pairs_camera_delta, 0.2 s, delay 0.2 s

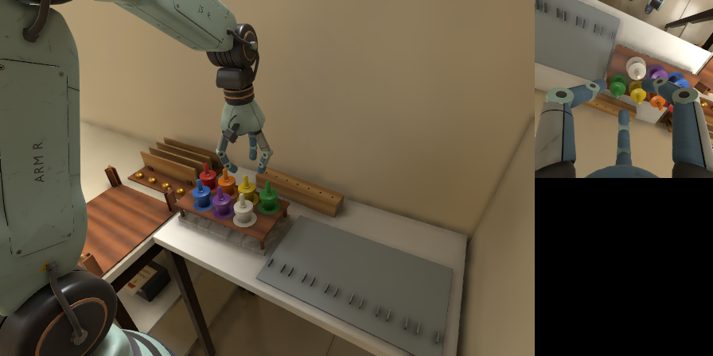R -42 -35 693, 9 82 57, -76 -31 57, 55, tips 0 -36 147, 31 18 147, -31 18 147. Base. Camera 644, -5 -80 -60

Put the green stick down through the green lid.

done
